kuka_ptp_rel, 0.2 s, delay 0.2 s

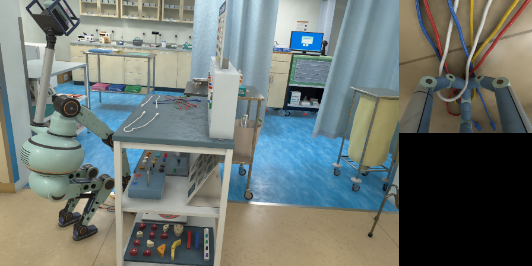R joints 5 114 41 0 11 -1, 364 -48 13, 0 -2 -100, 100 -6 1, 0, tips 0 -9 132, 7 5 133, -4 4 133. Torso joints 11. Base. Camera -811 -1680 1336, 73 60 -33, 66 -75 7

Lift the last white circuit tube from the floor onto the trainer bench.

; hold
